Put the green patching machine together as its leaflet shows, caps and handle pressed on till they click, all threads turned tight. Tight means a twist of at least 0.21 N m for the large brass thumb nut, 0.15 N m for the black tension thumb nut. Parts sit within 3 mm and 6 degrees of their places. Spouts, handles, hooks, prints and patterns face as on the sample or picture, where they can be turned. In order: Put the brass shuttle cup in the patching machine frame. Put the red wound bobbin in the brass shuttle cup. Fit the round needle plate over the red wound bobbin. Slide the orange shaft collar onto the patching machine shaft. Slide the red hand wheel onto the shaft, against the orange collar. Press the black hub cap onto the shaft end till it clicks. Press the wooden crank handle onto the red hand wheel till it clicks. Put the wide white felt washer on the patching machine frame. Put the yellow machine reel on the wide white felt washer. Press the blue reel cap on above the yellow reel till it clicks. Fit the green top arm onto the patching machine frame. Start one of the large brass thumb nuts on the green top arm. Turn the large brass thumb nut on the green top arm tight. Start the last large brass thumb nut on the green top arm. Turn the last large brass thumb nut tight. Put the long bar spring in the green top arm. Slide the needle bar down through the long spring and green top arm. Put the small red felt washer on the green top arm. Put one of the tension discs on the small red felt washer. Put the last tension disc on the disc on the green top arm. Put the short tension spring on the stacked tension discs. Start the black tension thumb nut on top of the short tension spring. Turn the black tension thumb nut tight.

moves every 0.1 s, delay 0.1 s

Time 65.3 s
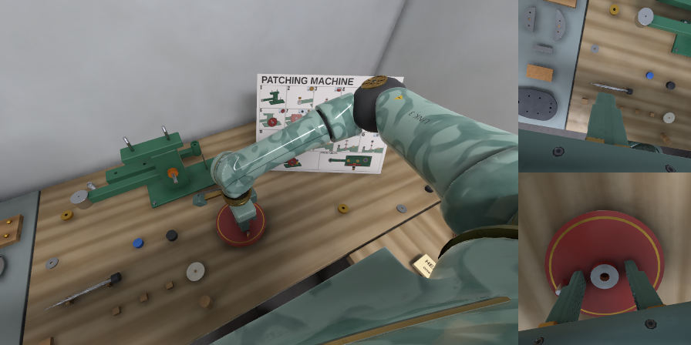C552 R487644321499600500453499588049e553560335 L384573279491598519589499546000e371533200 E474552

R501500500500500500460
R500500500501500500465
hold
hold
hold
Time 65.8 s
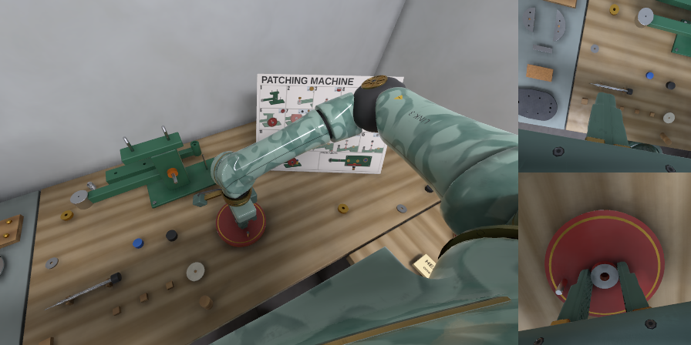C552 R487644321499600501453499588032e553560335 L384573279491598519589499546000e371533200 E474552

R500494500
R499488500
R496479500503500502500
R494473500506500503500
R492470502511500505500
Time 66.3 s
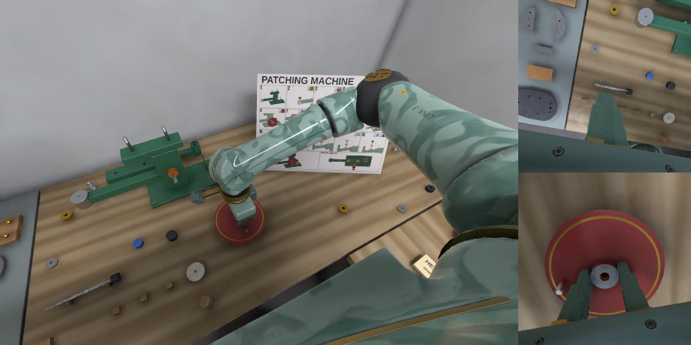C552 R486637321497600505453494588032e553556336 L384573279491598519589499546000e371533200 E474552

R490471503515500507500
R489472502517500509500
R488474502517500509500
R487475502517500509500
R485475503517500509500
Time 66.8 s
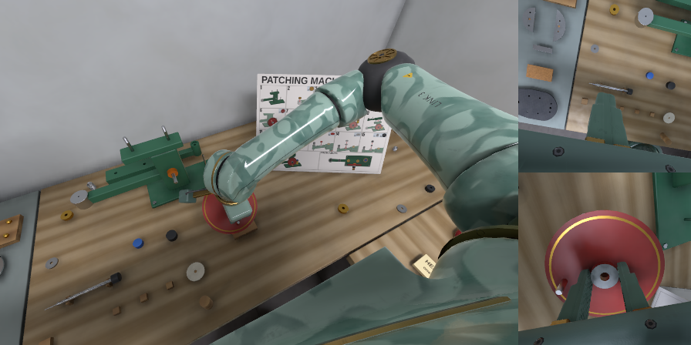C552 R480624323482592534457461582032e551550337 L384573279491598519589499546000e371533200 E474552

R484477503517500508500
R482479503518500508500
R479482502518500509500
R477485502518500509500
R476490503518500509500
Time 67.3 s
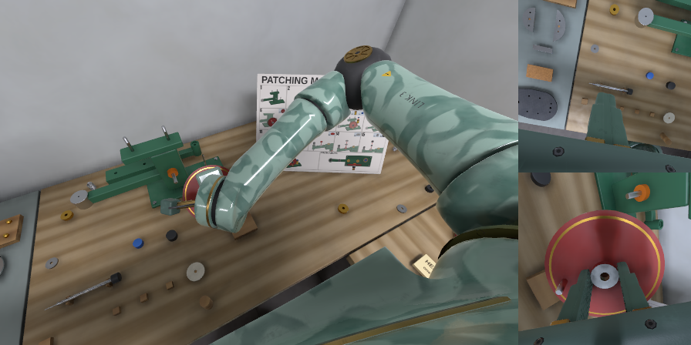C552 R470614325469573561466431564032e539550336 L384573279491598519589499546000e371533200 E474552

R476496504518500509500
R478503504518500509500
R479507504518500509500e477522487
R481509504518500508500e478523485
R483511505518500508500e481525484
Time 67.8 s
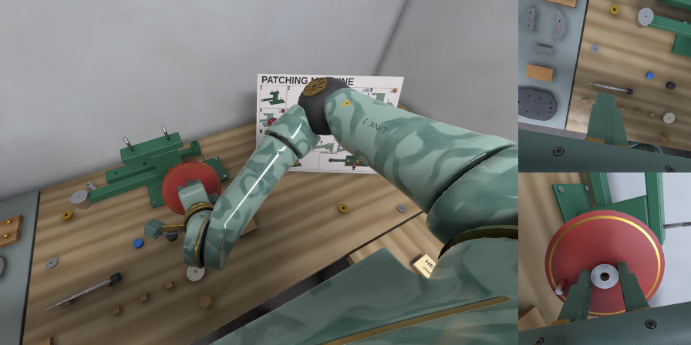C552 R458616327459543580480410538032e526560329 L384573279491598519589499546000e371533200 E474552

R485513505518500509500e484527483
R487514506518500509500
R487514507517500508500
R488515507516500507500
R489514508513500506500e494525480
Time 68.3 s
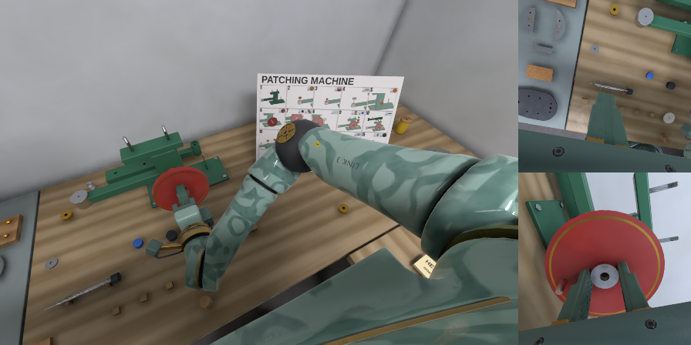C552 R449623330455509589497400509032e519574319 L384573279491598519589499546000e371533200 E474552

R491512509509500504500e498522484
R494508509505500502500e499513490
R496505508e500506495
R498502505
hold
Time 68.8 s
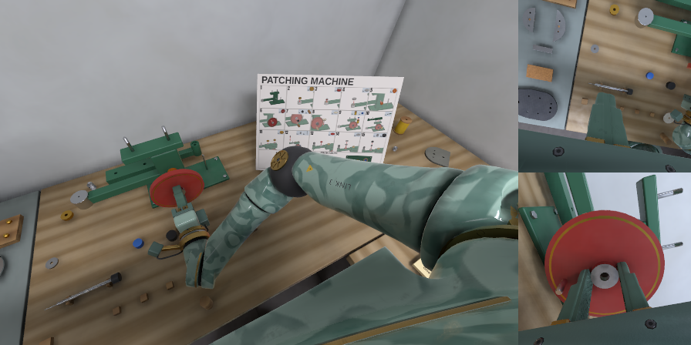C552 R446628334454500589501400500032e518580314 L384574279491598519589499546000e371533200 E474552

R501498500501500500500
hold
hold
hold
hold
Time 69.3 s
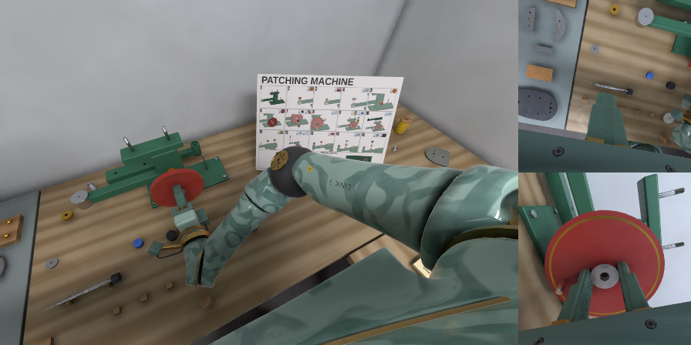C552 R446627334454500589501400500032e518580314 L384574279491598519589499546000e371533200 E474552

hold
hold
hold
hold
hold
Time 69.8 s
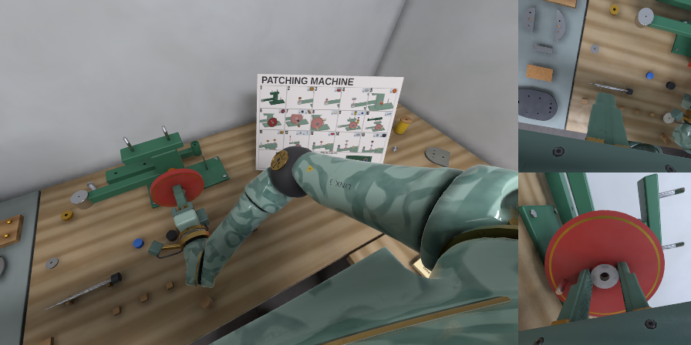C552 R446628334454500589500400500032e518580314 L384574279491598519589499546000e371533200 E474552

R500498501501500500500
R498498502502500500500
R497497503e501503499
R498497504e503504500
R499498505501500500500e503503501
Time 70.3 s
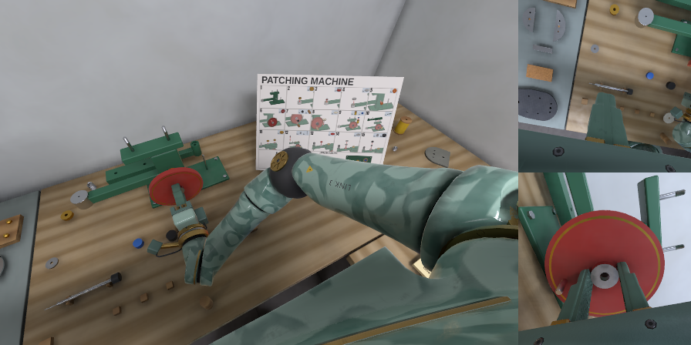C552 R445627336454499589500400499032e518581314 L384574279491598519589499546000e371533200 E474552

R499498504
R498498504
R498498504
R498498504
R498498504
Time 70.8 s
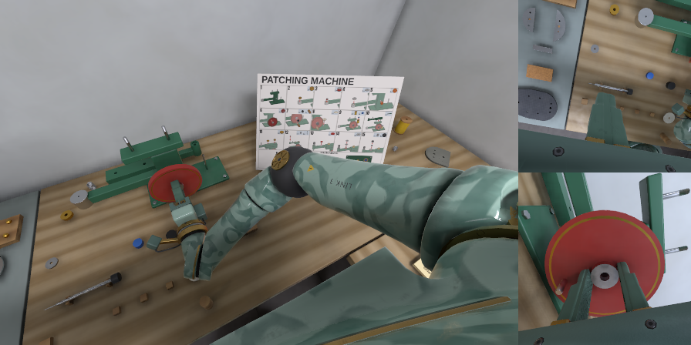C552 R443627338454499589500400499032e518580314 L384573279491598519589499546000e371533200 E474552

R498498504e501502499
R498498504e503503499
R499498504e502502499
R499498504e500501500
R499498504
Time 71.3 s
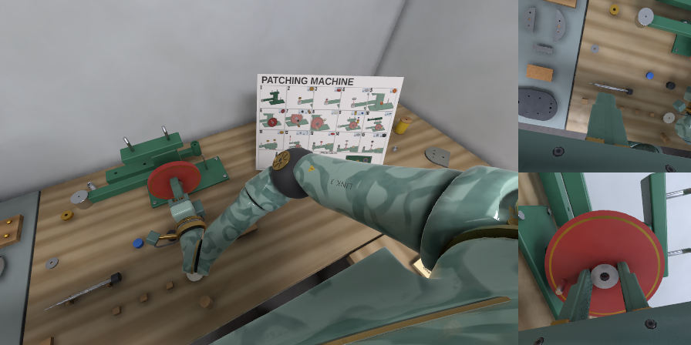C552 R442627341454499589500400499032e519581314 L384574279491598519589499546000e371533200 E474552

R498498504
R498498504
R498498504
R498498504
R498498504
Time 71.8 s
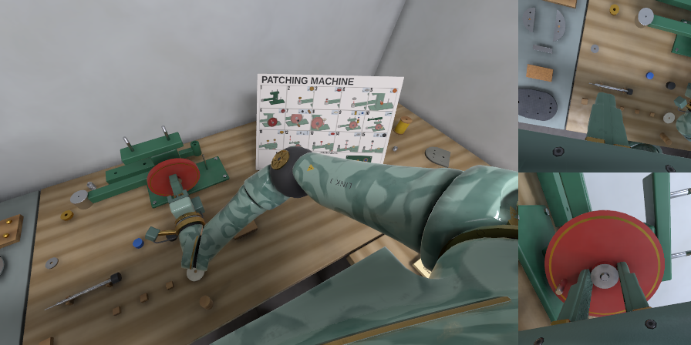C552 R441627343454499589500400499032e518580314 L384573279491598519589499546000e371533200 E474552

R498498504
R498498504
R499499503500500500510
hold
hold
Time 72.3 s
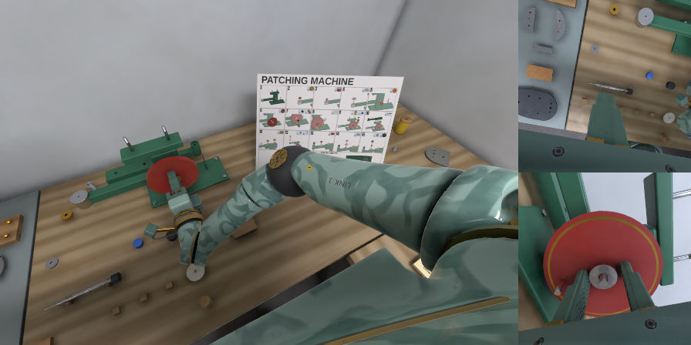C552 R440626345454499589500400499042e517580314 L384573279491598519589499546000e370533201 E474552

hold
hold
hold
R506501492 L508507505
R513499483 L516515510499500500540
R527491482495500502500 L526525516497500499540
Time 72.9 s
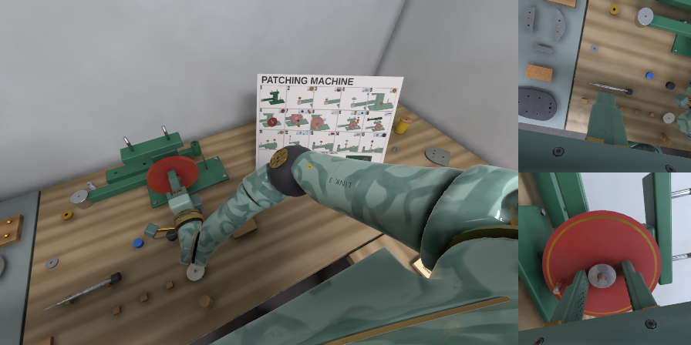C552 R442627343454499589500400499042e520581315 L387576281491598519589499545000e371533203 E474552

R539482486489501505500 L533532520495500497540
R545478494481502509500 L538537522493500496515
R546476500475503512500 L540539523492500496500
R545475504472505513500e555480524 L540541523492500496500e512510551
R544476505472507512500e554478519 L540542523492500495500
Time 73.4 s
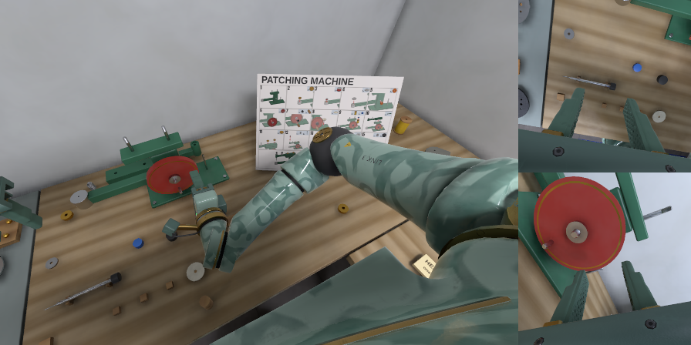C552 R462617338455521587513405529042e545575329 L404594292497600507589499546048e373538227 E474552

R544476506472509512500e554477513 L540542522491500495500
R544475506471511511500e554476509 L540543521491500495500
R543475507471512510500e553473505 L539543521492500496500
R543475507472514510500e551471501 L538545520492500496500
R543475507473516509500 L536545519492500496500
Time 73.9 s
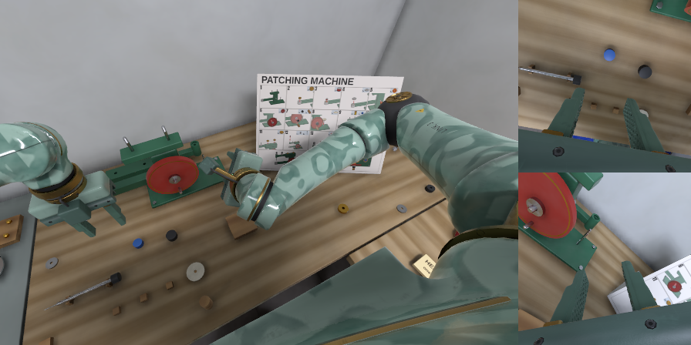C552 R485604342462556574537436567042e573561333 L425617304506599490589499546048e386550252 E474552

R543475507473517507500 L534545517492500496500
R543475508473518506500 L528542513494500496500
R543474508474520505500 L522537508496500497500
R543473508474521504500 L513529504
R543473508475522502500 L507521501
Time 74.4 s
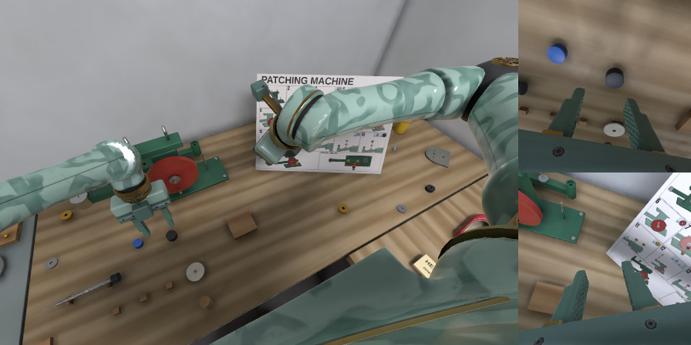C552 R507591347475582551566476572042e595545328 L440639311512597477589499546048e402564263 E474552

R543472508476523501500 L502511500
R542472508477522500500 L501504500
R539474508482518499500
R534476508488512498500
R527481507493507499500
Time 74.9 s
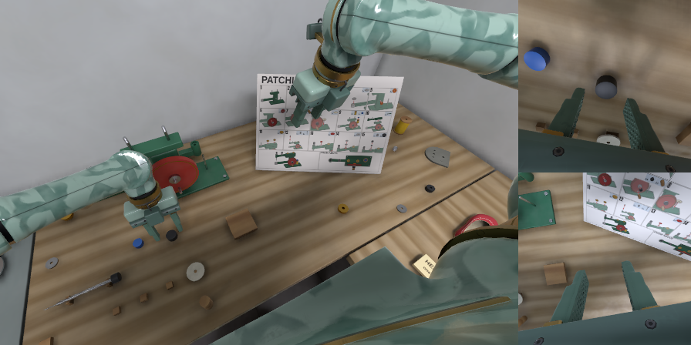C552 R529577352488596524587499549042e606536321 L441644311512597478589499546048e403566263 E474552

R519486506497504499500
R510493503
hold
hold
R500499500500500500500
